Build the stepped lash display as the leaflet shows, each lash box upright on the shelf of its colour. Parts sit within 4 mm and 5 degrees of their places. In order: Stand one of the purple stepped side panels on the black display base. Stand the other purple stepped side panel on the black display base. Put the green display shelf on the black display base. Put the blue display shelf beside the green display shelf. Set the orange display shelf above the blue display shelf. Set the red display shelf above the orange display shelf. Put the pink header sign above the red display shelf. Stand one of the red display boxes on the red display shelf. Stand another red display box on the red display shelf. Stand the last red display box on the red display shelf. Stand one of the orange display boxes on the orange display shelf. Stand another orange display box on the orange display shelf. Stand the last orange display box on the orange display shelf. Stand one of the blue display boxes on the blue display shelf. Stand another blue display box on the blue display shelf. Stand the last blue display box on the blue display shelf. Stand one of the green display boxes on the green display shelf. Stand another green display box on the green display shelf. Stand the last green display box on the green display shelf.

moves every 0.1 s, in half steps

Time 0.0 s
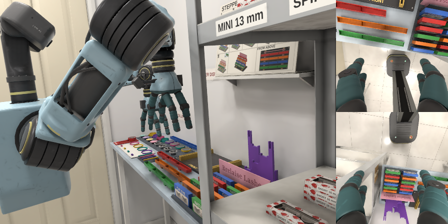C508 R500534428500600500446500584112t519434631i519566631m481566631r481434631e490484352 L484555508500600500554500416112t519566631i519434631m481434631r481566631e412510533

R498500498 L498498500
B502502500
L498500498 B506507498
R498498502 B512514496
B519522494
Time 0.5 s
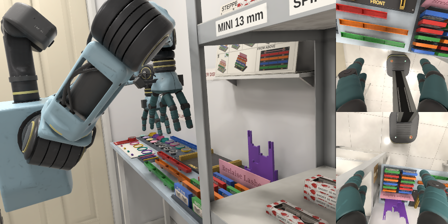C508 R500534431500600500447500584112t519434631i519566631m481566631r481434631e490484355 L485554511500600500554500416112t519566631i519434631m481434631r481566631e414510536

B525529493
B530535491
B535540490
B539545489
B543549488
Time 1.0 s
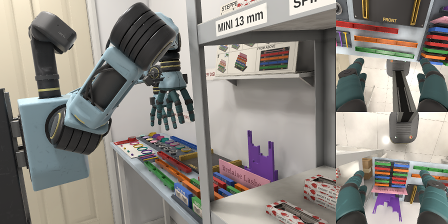C508 R505534454500600500449500586112t519434631i519566631m481566631r481434631e492484377 L493555535500600500551500414112t519566631i519434631m481434631r481566631e421510560

B545551486
B547553486
B547554486
B547554486
B546553486
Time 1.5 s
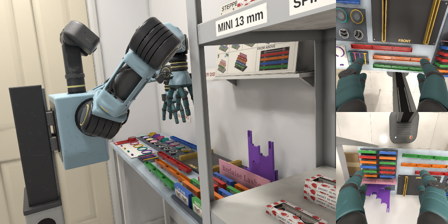C508 R513534486500600500454500589112t519434631i519566631m481566631r481434631e496484408 L505555567500600500546500411112t519566631i519434631m481434631r481566631e434510595

B545551487
L498498498 B542547488
B538543489
B533538490
B528533492
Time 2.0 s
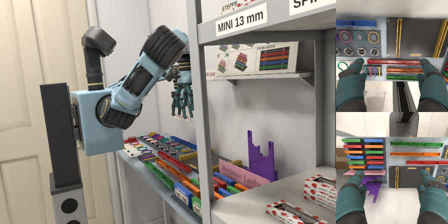C508 R520534512500600499458500591112t519434631i519566631m481566631r481434631e500484435 L516555593500600500543500410112t519566631i519434631m481434631r481566631e447510625

B523526494
B517520495
B511512497
hold
hold
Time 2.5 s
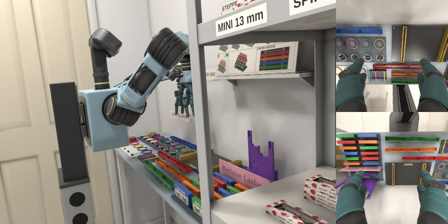C508 R523534520500600499459500591112t519434631i519566631m481566631r481434631e502484446 L519555601500600500542500409112t519566631i519434631m481434631r481566631e452510636

R497500492
hold
hold
hold
hold
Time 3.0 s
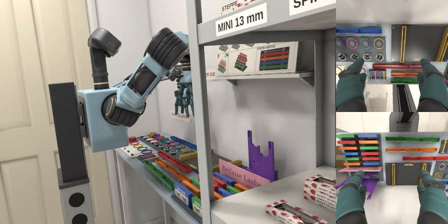C508 R523534519500600500459500591112t519434631i519566631m481566631r481434631e503484445 L519555601500600500542500409112t519566631i519434631m481434631r481566631e452510636

hold
hold
R498496498 L498496498
R498484500e502486502 L498486500e502486498
R498468500e502468502 L498468500e502470500
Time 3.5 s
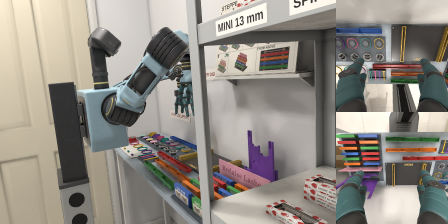C508 R523532519500600500459500591112t519434631i519566631m481566631r481434631e502484445 L519553601500600500542500409112t519566631i519434631m481434631r481566631e452510636

R498450500e502450502 L498450500e502452500
R496438498e500442504 L496436500e502444498
R496434498e498442504 L496432500e502442498
R498438500e500444504 L498438498e502444498
R498444500e500446504 L498444498e504446498
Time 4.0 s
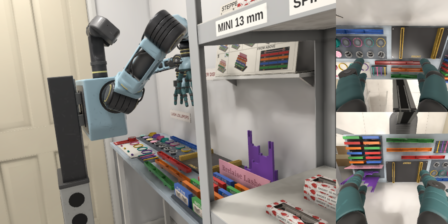C508 R523519519500600500459500591112t519434631i519566631m481566631r481434631e502472446 L519540601500600500542500409112t519566631i519434631m481434631r481566631e452498636

R498446500e502448504 L498446500e502448498
R498448500e500448502 L498448500e502450498
R498450500e502450502 L498450500e502452500
R498452498e502450502 L498452498e502452500
R496462498e504452500 L498462498e502454500
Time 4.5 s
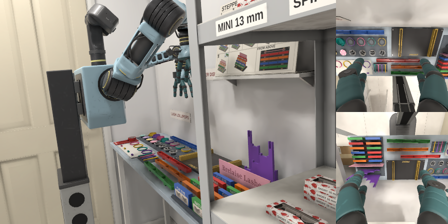C508 R523509519500600500459500591112t519434631i519566631m481566631r481434631e502461446 L519530601500600500542500409112t519566631i519434631m481434631r481566631e452487636

R498476498e504468500 L498476500
hold
hold
hold
hold
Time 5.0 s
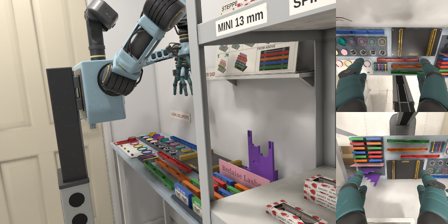C508 R523507519500600500459500591112t519434631i519566631m481566631r481434631e503457445 L519528601500600500542500409112t519566631i519434631m481434631r481566631e452483636

R503498492500500498500 L496498498
R516500479498500496500
R534502457497500492500e488504477
R551504433495500488500e479506466
R564508408493500487500e472512452
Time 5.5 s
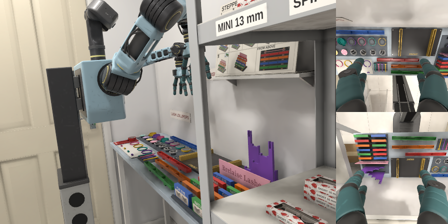C508 R530507511504600498459503591112t519434631i519566631m481566631r481434631e501458442 L519528601500600500542500409112t519566631i519434631m481434631r481566631e452483636

R570512384491500487500e469522442
R571522363487498489500e464532435
R567534350485494491500e464544431
R557550343484488495500e464556431
R545568344484480499500e468570432
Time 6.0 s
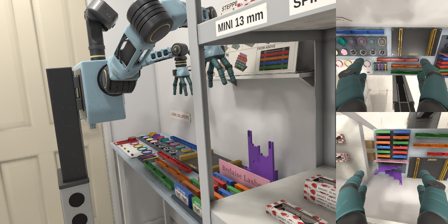C508 R544514481510599491455513588112t519434631i519566631m481566631r481434631e493467427 L519528601500600500542500409112t519566631i519434631m481434631r481566631e452483636

R530588355482472506500e475580438
R516606376481464512500
R506622405481454518500e497594462
R497630438482442522500e510602475
R491632471482432522500e521604488
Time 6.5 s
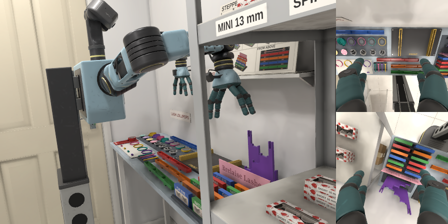C508 R547539458503598482428514568112t519434631i519566631m481566631r481434631e490486416 L519528600500600500542500409112t519566631i519434631m481434631r481566631e452483636

R490624501482424522500e536602503
R490614525480418520500e546600516
R492598545479414518500e553594528
R495582555477414516500e555576537
R499564560477418512500e554556542
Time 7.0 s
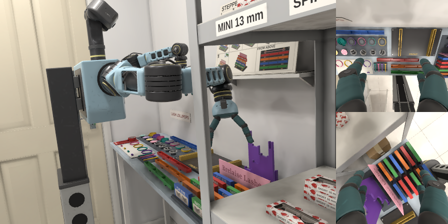C508 R547562464503595469401507512112t519434631i519566631m481566631r481434631e498506419 L519528600500600500542500409112t519566631i519434631m481434631r481566631e452483636

R501548560477424508500e554532546
R501534554476432506500e548524544
R502524546478440504500e539516537
R501516538482452502500e533510533
R502508528486464501500
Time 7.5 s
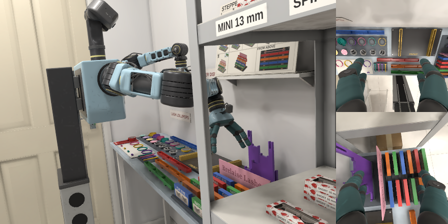C508 R548568474516590459406501465112t519434631i519566631m481566631r481434631e508512427 L519528601500600500542500409112t519566631i519434631m481434631r481566631e452483636

R500504518492478501500
R499500508496488500500
hold
R498498500
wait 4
R494498501
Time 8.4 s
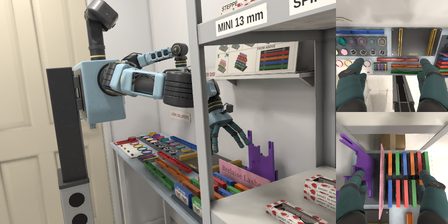C508 R549569476519588457409500458112t519434631i519566631m481566631r481434631e509512429 L519528601500600500542500409112t519566631i519434631m481434631r481566631e452483636

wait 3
R498498500
hold
Rt500502500i500498500m500498500r500502500 Lt500499500i500501500m500501500r500499500
Rt500505502i500492503m500492503r500508503 L490506505500506500500t500495501i500507502m500507502r500493502
R500500502t500503500i500497500m500497500r500503500 L483516510500514500500t500497500i500503500m500503500r500496500
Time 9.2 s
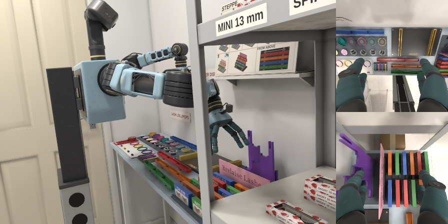C508 R548568476519588457409500458111t519436632i519564632m481564632r481436632e509512429 L519528601500600500541500409112t519564631i519435631m481435631r481565631e452483636

R500502502t500506502i500491503m500491503r500509503 L473526514500522500500t500491503i500514504m500514504r500486504
R502504502498500498500t500516503i500476504m500476504r500524504 L467534519500528500500t500498499i500501499m500501499r500499499
R502504502t500502499i500499499m500499499r500501499 L464538519500532500500t500497501i500504501m500504501r500496501
R502504502t500498498i500504497m500504497r500496497 L464540519500534500500t500488502i500519502m500519502r500481502
R502504502t500496497i500509496m500509496r500491496 L464540519500534500500t500498499i500501498m500501498r500499498
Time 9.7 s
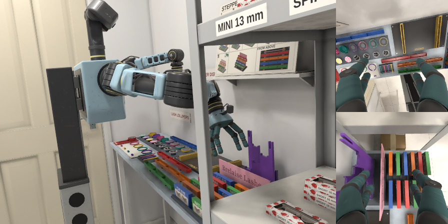C508 R549569476520588457409500458094t519444632i519554634m481554634r481446634e510513429 L513535604500600500522500402095t519557633i519445634m481445634r481554634e446487641

R502504502t500501499i500503498m500503498r500497498 L464538519500532500500
R502504502t500503500i500498499m500498499r500502499 L464538521500532500500t500503498i500494497m500494497r500506497
R502504502t500504499i500497499m500497499r500503499 L464540521500532500500i500501500m500501500r500499500
R502504502t500504499i500497499m500497499r500503499 L466540521500534500500t500486501i500521501m500521501r500479501
R504504502498502498500t500504500i500496500m500496500r500504500 L464540519500534500500t500496500i500504500m500504500r500496500
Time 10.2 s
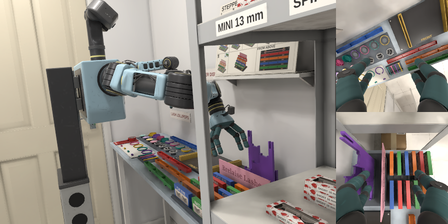C508 R550571477520588457409500458091t519447631i519554631m481554631r481446631e510513430 L506544609500600500497500400087t519553632i519450632m481450632r481550632e439492646

R504504502t500506500i500495500m500495500r500505500 L464538519500532500500t500498499i500501499m500501499r500499499
R504504502t500506500i500495500m500495500r500505500 L464538519500532500500t500498499i500502499m500502499r500498499
R504504502t500505500i500495500m500495500r500505500 L464540519500532502500t500485500i500521498m500521498r500478498
R504504502t500506500i500495500m500495500r500505500 L465540519500534502500t500496500i500503499m500503499r500497499
R504504502t500505500i500495500m500495500r500505500 L465540519500534500500t500499499i500500499m500500499r500499499
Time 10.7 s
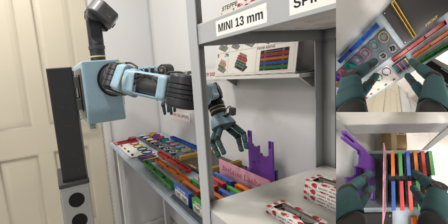C508 R552572477520587456409500459077t519455631i519548631m481548631r481452631e511514431 L499553613500600500472500404060t519540632i519465631m481465631r481535631e431496649

R504504502t500505500i500495500m500495500r500505500 L465538519500532500500t500500499i500495500m500495500
R504504504t500505500i500495500m500495500r500505500 L464538519500532500500
R504504504t500505500i500495500m500495500r500505500 L464540519500532500500t500495500i500502500m500502500r500498500
R506504503t500505500i500495500m500495500r500505500 L464540519500532500500t500494500i500510499m500510499r500490499
R506504501498500498500t500505500i500495500m500495500r500505500 L464540519500532500500t500496500i500503500m500503500r500496500
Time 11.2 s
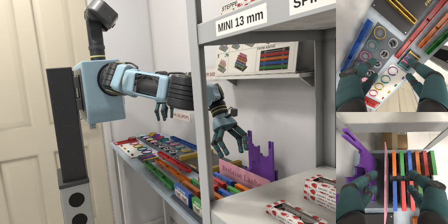C508 R553573478520587456409500459062t519463631i519541631m481541631r481459631e512515432 L491562617500600500450500414060t519538631i519462631m481462631r481538631e423500651

R506504501t500504500i500495500m500495500r500505500 L464540519500534500500t500494500i500508500m500508500r500492500
R506504503t500505500i500495500m500495500r500505500 L465538519500534500500t500485498i500520496m500520496r500480496
R506504503t500504500i500495500m500495500r500505500 L465538519500534500500t500497500i500504500m500504500r500496500
R508504503t500505500i500495500m500495500r500505500 L465538519500532500500t500489499i500516497m500516497r500484497
R510504503t500505500i500495500m500495500r500505500 L464540519500532500500t500503501i500494501m500494501r500506501
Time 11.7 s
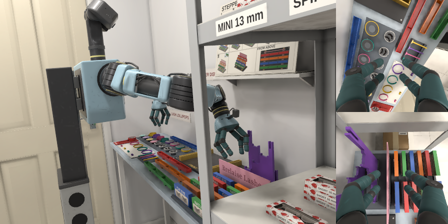C508 R555574478520587455409500459049t519469631i519534631m481534631r481466631e513516434 L484570622500600500430500429037t519528630i519475630m481475630r481524630e415503652

R510504505t500505500i500495500m500495500r500505500 L463540517500532500500t500499501i500497501m500497501r500503501
R510504505t500504500i500495500m500495500r500505500 L465538519500532500500
R513504507t500505500i500495500m500495500r500505500 L465538519500532500500t500498500i500500501m500500501r500501501
R515504507498500498500t500505500i500495500m500495500r500505500 L469536517500530500500t500495499i500507499m500507499r500493499
R519504508t500505500i500495500m500495500r500505500 L471532515500528500500t500497500i500503500m500503500r500498500
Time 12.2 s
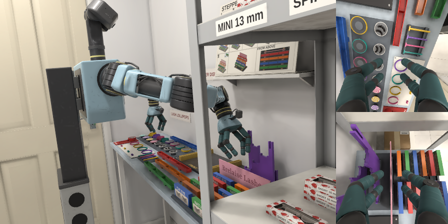C508 R558575480520587454409500459035t519477631i519528631m481528631r481472631e514517436 L477579626500600500415500448035t519526631i519475631m481475631r481525631e407505652

R529504514i500495500m500495500r500505500 L475526512500522500500t500493499i500509498m500509498r500491498
R544504520i500495500m500495500r500505500 L479520510500518500500t500500501i500499501m500499501r500501501
R557506527t500502499i500497499m500497499r500503499 L486514505t500501500r500502501
R563506527t500508497i500488496m500488496r500512496 L492506503500506500500
R552510518t500500501i500498500m500498500r500502500 Li500498500m500498500
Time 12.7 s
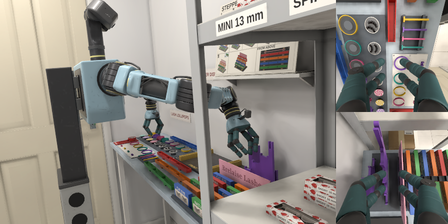C508 R568576484520586454408499460022t519482630i519521630m481521630r481479630e519519444 L474583628500600500409500459030t519524631i519477631m481477631r481523631e404506652

R533514505t500503500i500494499m500494499r500506499
R514512499t500496502i500503502m500503502r500497502
L498498498
hold
hold
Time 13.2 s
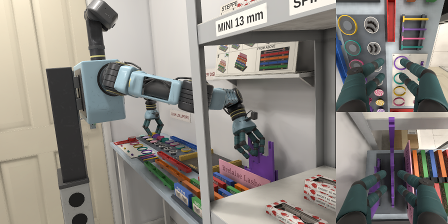C508 R572579485520586454409500459022t519481631i519519631m481519631r481481631e520520446 L473583628500600500409500459032t519524631i519476631m481476631r481524631e404506652

R501510492
R503522484502500500500
R506532477
R506536477
R508536479
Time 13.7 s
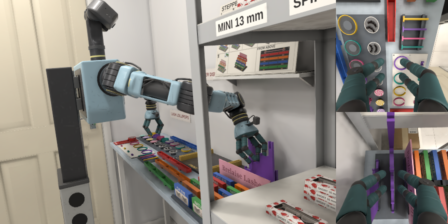C508 R574583482520587454409500459023t519480631i519520631m481520631r481480631e519521445 L473583628500600499409500459032t519524631i519476631m481476631r481524631e404506652

R506534481
R505528484
R503520488
R501510492
R500504496
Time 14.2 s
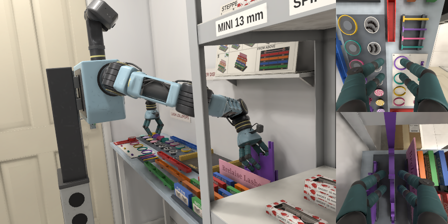C508 R575589479520587454409500459023t519480631i519520631m481520631r481480631e518522445 L473583628500600499409500459032t519524631i519476631m481476631r481524631e404506652

hold
Rt500506500i500495500m500495500r500505500
hold
Rt500506500i500495500m500495500r500505500
Rt500506500i500495500m500495500r500505500
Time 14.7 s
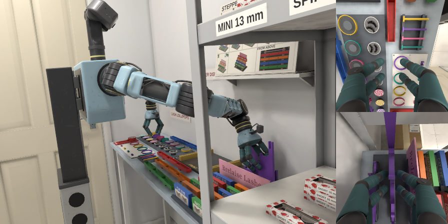C508 R575589479520587454409500459013t519486631i519516631m481516631r481484631e518522445 L473583628500600499409500459032t519524631i519476631m481476631r481524631e404506652

Rt500506500i500495500m500495500r500505500
Rt500506500i500495500m500495500r500505500
Rt500506500i500495500m500495500r500505500
Rt500501499i500499500m500500499r500505500
Rm500500499r500505500
Rt500510496i500488495m500488495r500510496
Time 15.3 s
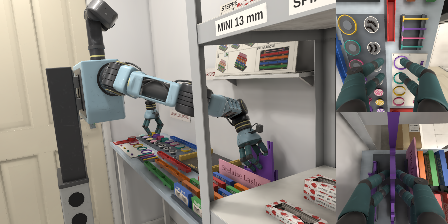C508 R575589479521587454409500459006t519491632i519512632m481513631r481491632e518522445 L473583628500600499409500459032t519524631i519476631m481476631r481524631e404506652

Rt500517492i500477488m500476489r500519489
Rt500521489i500469481m500469482r500526482
Ri500470482m500470483r500526483
Rr500525484
R498496498
R498480498m500471483
R498462500
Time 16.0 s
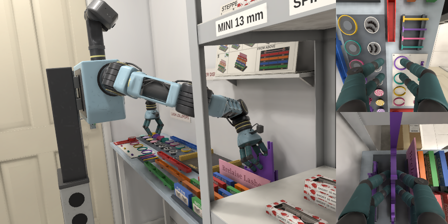C508 R575589479520587454409500459002t519493631i519511631m481511631r481493631e518522445 L473583628500600499409500459032t519524631i519476631m481476631r481524631e404506652

R498444500
R495436508
R481448536
R466466569e519496536
R452482598
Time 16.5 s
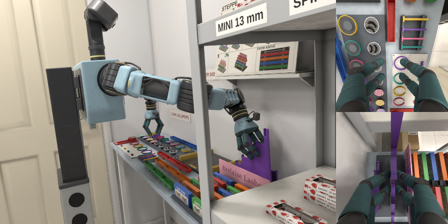C508 R573578484521587455409501459001t519493631i519511631m481510631r481493631e520519445 L473583628500600500409500459032t519524631i519476631m481476631r481524631e404506652

R445490613
R442496619
R442498619500498500500e526504588
R442498619500492500500e526484590
R446494617500484500500e526464594
